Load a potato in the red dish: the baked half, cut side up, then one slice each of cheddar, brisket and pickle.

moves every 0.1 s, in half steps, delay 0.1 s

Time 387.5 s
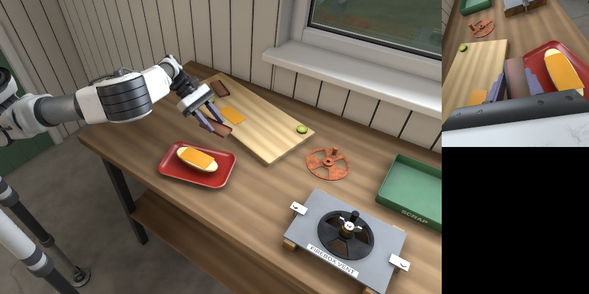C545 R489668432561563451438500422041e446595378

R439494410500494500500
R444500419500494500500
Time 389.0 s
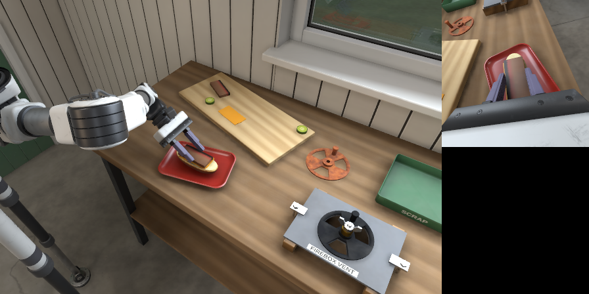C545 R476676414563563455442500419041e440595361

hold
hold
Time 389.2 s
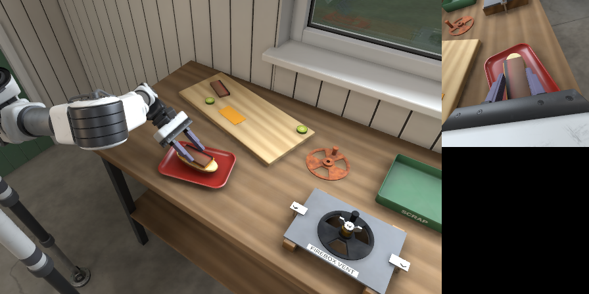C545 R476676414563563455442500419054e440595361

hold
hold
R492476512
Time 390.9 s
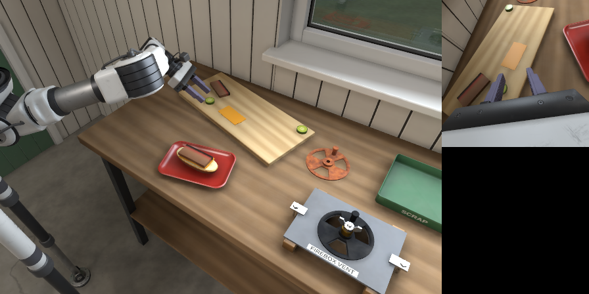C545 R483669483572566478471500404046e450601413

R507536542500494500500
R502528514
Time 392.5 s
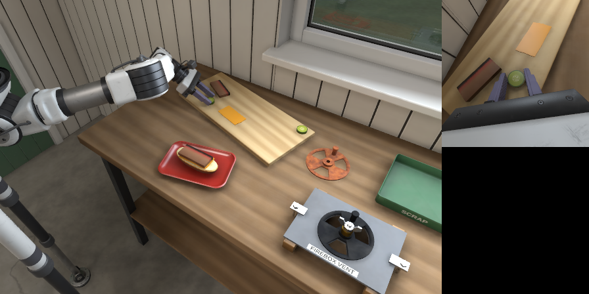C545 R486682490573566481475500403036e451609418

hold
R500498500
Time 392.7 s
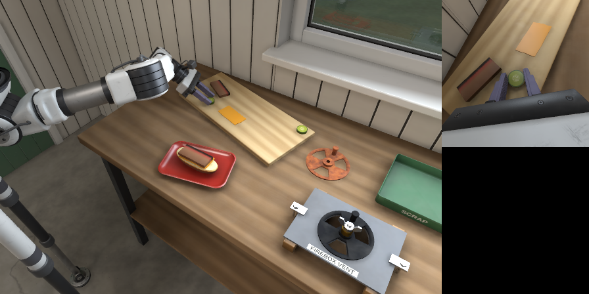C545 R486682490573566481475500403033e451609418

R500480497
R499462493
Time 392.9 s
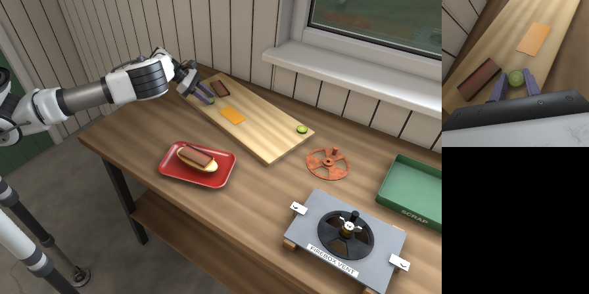C545 R486681490573566481475500403033e451609418

R500450484
R497454479
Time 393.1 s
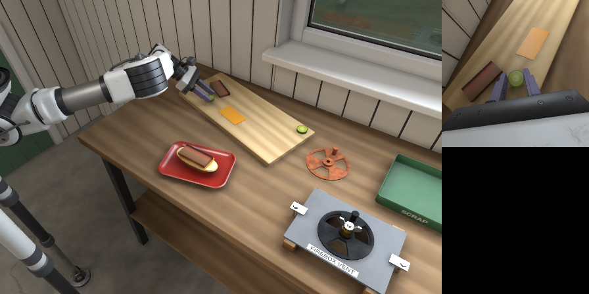C545 R486676489573566481475500403033e451606416

R498470483
hold
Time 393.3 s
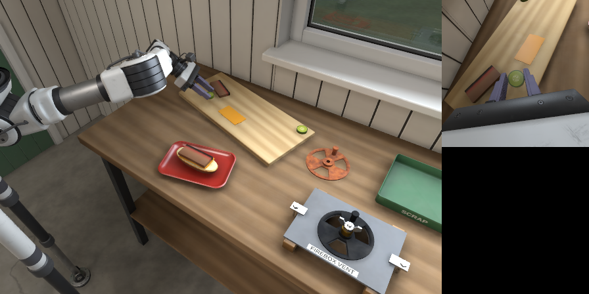C545 R486673487573566481475500403033e450603413

hold
hold
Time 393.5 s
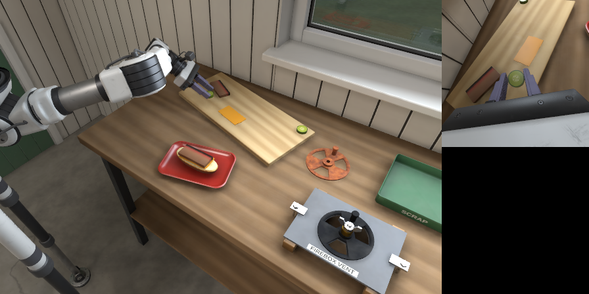C545 R486672487573566481475500403033e450603413

hold
R496496464500506500500
R490492427500510500500
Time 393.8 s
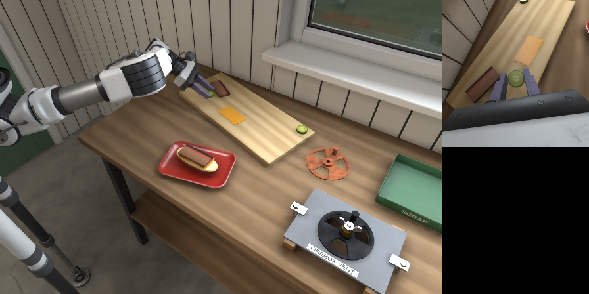C545 R486672487573566481475500403033e451603412

R488488394500514500500
R486486385500514500500e495468415
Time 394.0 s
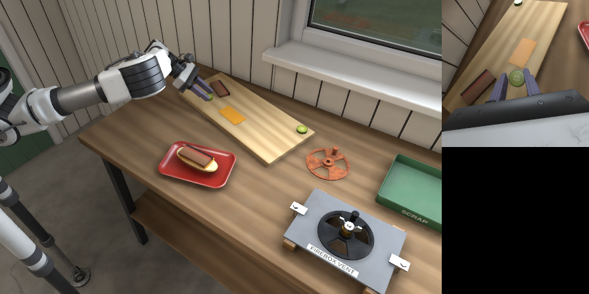C545 R485672477572566478471500404033e451601404

R487486380500516500500
R485486378500516500500
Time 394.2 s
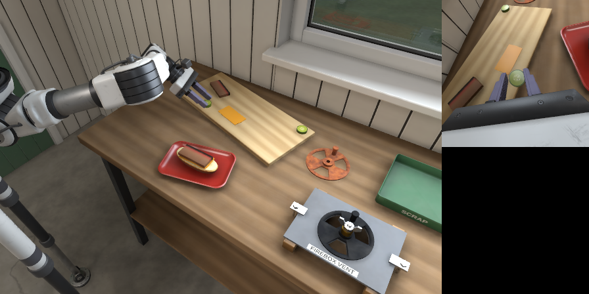C545 R483670466571566475466500406033e450597395

R485486378500516500500
R484486380500516500500
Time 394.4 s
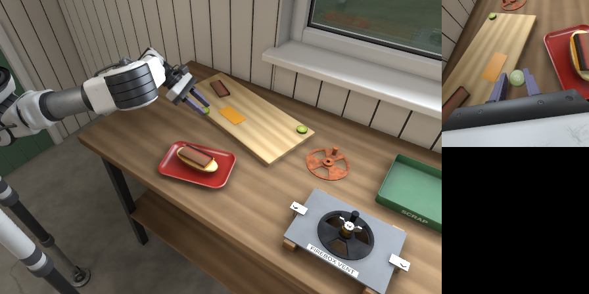C545 R482669453570566471461501408033e448594385

R484486380500518500500
R484488380500518500500
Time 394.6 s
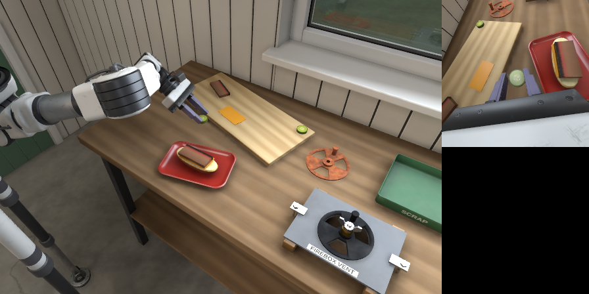C545 R480667441568566467456501410033e445592375

R485490381498516501500
R486494388498514501500
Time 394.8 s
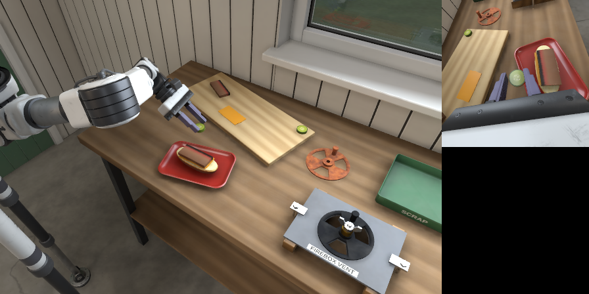C545 R478666429566566463451501413033e440590366

R489506417498512501500
R494518447499508498500
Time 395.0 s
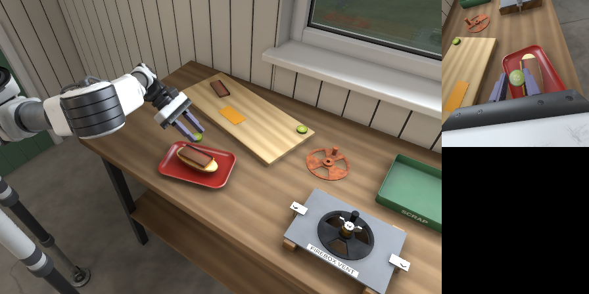C545 R477666418564566460447500415033e436589359

R498520476
R499510490500502500500
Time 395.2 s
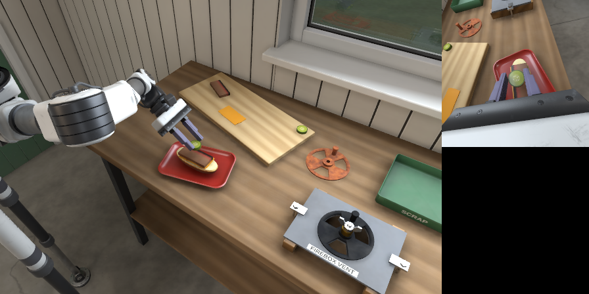C545 R476668414563566459445500416033e436589357

hold
hold
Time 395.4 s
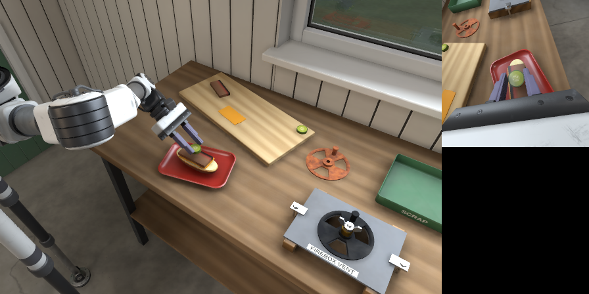C545 R476668414563566459445500417033e436590357

hold
R500514503
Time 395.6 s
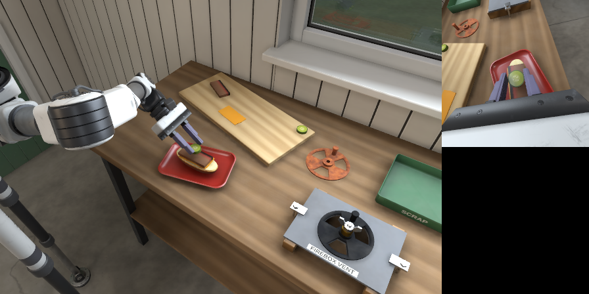C545 R476668414563566458444500417033e436590357

R500526503
R500530503
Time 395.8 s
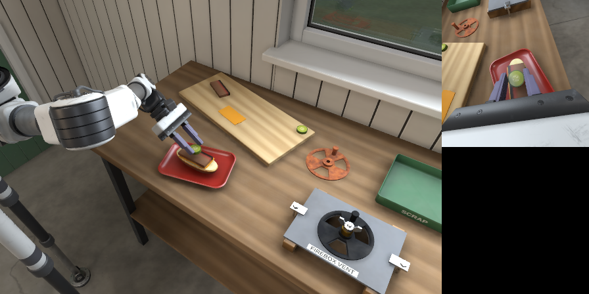C545 R476671414563566458444501417033e437591358

R501524502500500500515
hold
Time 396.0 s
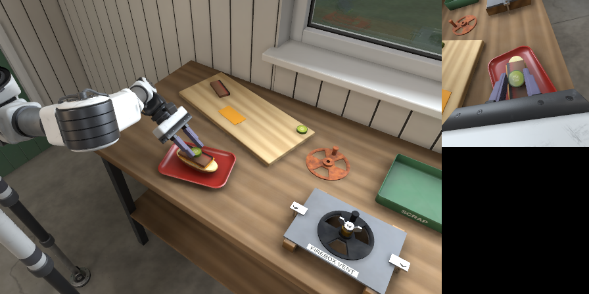C545 R476673414563566458444500417033e438593358

R500504500
hold
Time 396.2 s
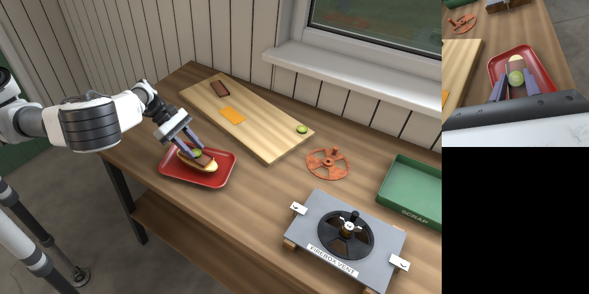C545 R476674414563566458444500417033e438593358

hold
hold
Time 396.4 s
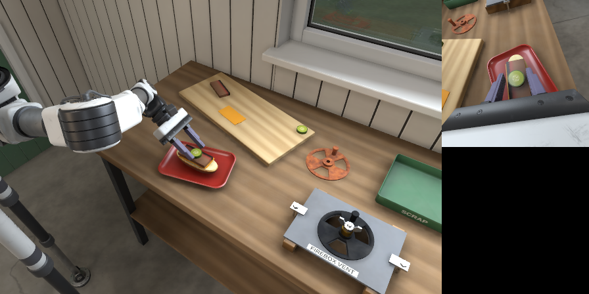C545 R476674414563566458444501417048e438593358

hold
hold
R492478507e495480507
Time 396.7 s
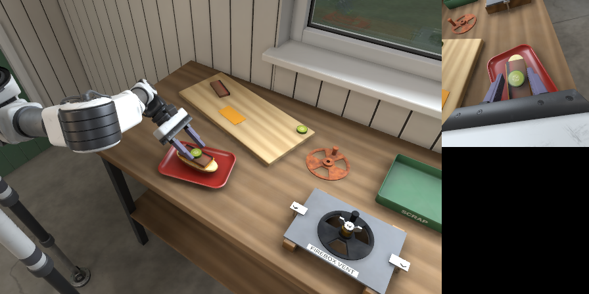C545 R476674414563566458444501417048e438593358

R485452516
R473434536
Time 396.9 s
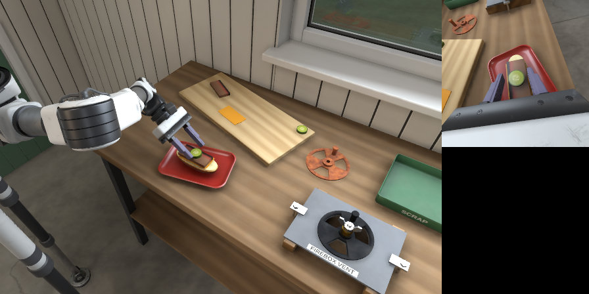C545 R475669415563566458444501417048e437590359

R466434556500500500532
R462438569
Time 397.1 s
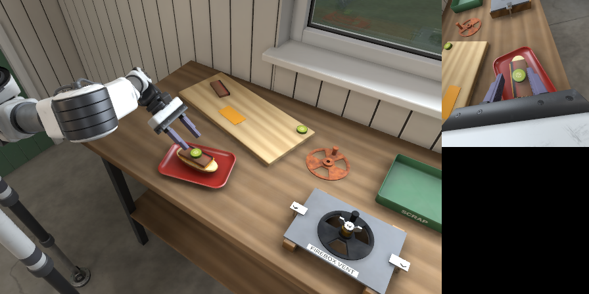C545 R472663420563566459444501417048e438587363

R465444570
R471456559
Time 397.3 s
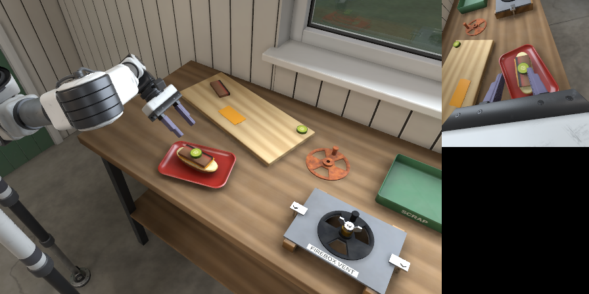C545 R468657428563566459445501417051e439585368

R480468541
R490484522
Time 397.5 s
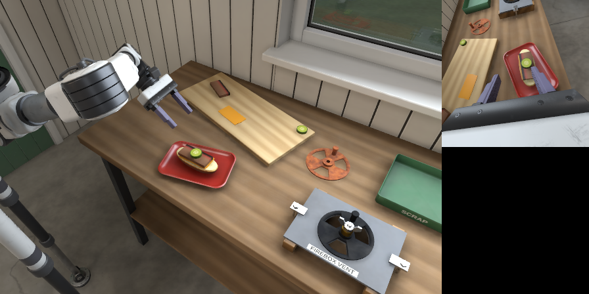C545 R466653432563566458444501417080e440584373

R497494508
hold
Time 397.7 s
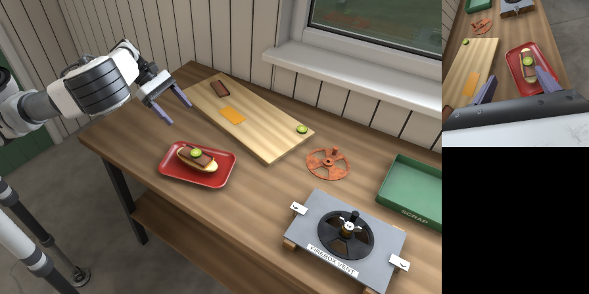C545 R465653433563566458444501417080e441583374

hold
hold
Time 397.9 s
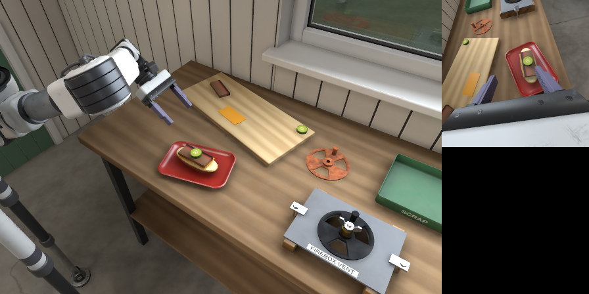C545 R465653433563566458444501417080e441583374

hold
hold
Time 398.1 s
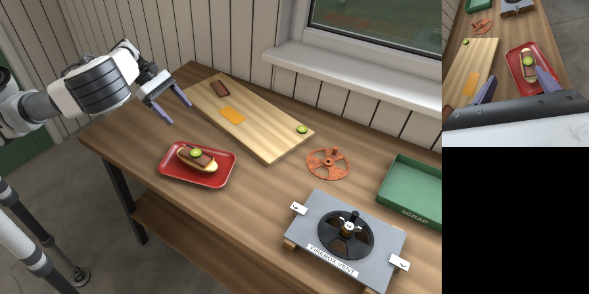C545 R465653433563566458444501417080e441583374

hold
hold
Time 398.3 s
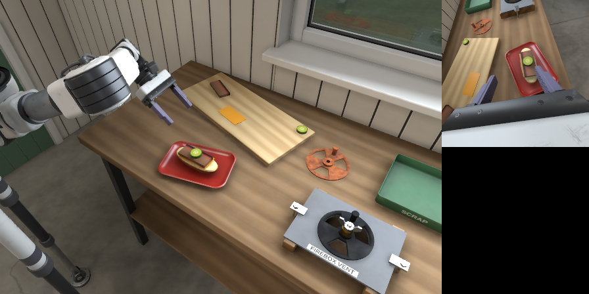C545 R465653433563566458444501417080e441583374

hold
hold
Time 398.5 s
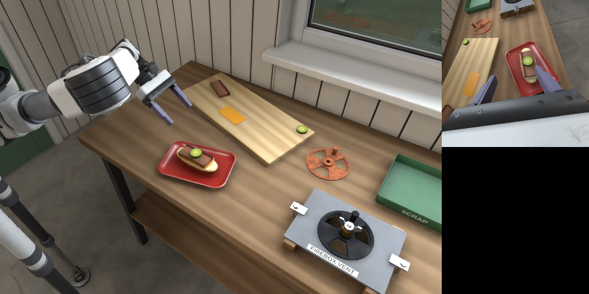C545 R465653433563566458444501417080e441583374

done
